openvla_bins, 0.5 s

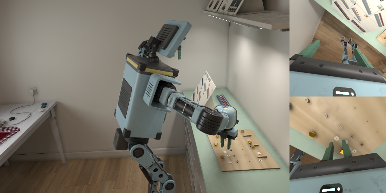R 472 289 1341, 9 92 38, 75 19 -64, 27. L 254 -323 1853, 10 92 38, 29 34 -89, 110. Base. Camera 1670, -10 -92 -37

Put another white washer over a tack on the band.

131 149 142 129 128 127 62 128 128 128 128 128 128 255 128 128 128
